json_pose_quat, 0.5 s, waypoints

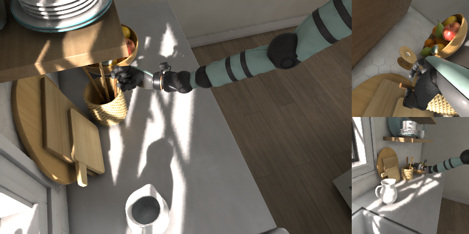R 246 673 199, -27 96 5, 95 27 -16, 15, tips 15 26 108, 23 67 110, 5 43 73, -11 40 65, -27 38 58. Base. Camera -353 620 860, 52 -14 -84, -26 -97 0
{"arm": {"position": [0.246, 0.673, 0.199], "rotation": [0.610, -0.462, -0.513, -0.389], "gripper": 0.015, "thumb": [0.015, 0.026, 0.108], "index": [0.023, 0.067, 0.110], "middle": [0.005, 0.043, 0.073], "ring": [-0.011, 0.040, 0.065], "little": [-0.027, 0.038, 0.058]}, "base": [0.000, 0.000, 0.000]}

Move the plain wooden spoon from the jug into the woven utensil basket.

{"arm": {"position": [0.254, 0.624, 0.201], "gripper": 0.027, "thumb": [0.015, 0.017, 0.109], "index": [0.024, 0.076, 0.110], "ring": [-0.011, 0.040, 0.066], "little": [-0.027, 0.038, 0.059]}}
